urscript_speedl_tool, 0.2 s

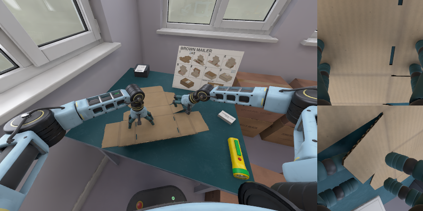R 127 511 470, -44 82 37, -86 -51 10, 33, tips 19 -25 109, 19 24 109, -19 25 109, -19 -23 109. L -102 520 346, 0 100 0, -98 0 -17, 112, tips 19 66 131, 19 -67 131, -19 -67 131, -19 66 131. Base. Head -9 47. Camera 533, 0 73 68, 100 0 0

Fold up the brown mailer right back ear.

speedl(in_tool([0.031, 0.064, -0.013, 0.06, 0.58, -0.35]), a=5) # right
rq_move(181) # right
set_thumb([0.000, 0.000, 0.000]) # right
set_index([0.000, 0.000, 0.000]) # right
set_middle([0.000, 0.000, 0.000]) # right
set_ring([0.000, 0.000, 0.000]) # right
speedl(in_tool([0.000, 0.000, 0.000, 0.00, 0.00, 0.00]), a=5) # left
rq_move(22) # left
set_thumb([0.000, 0.000, 0.000]) # left
set_index([0.000, 0.006, 0.001]) # left
set_middle([0.000, 0.006, 0.004]) # left
set_ring([0.000, 0.000, 0.000]) # left
set_base([0.000, 0.000, 0.00])
set_head([0.00, 0.00])
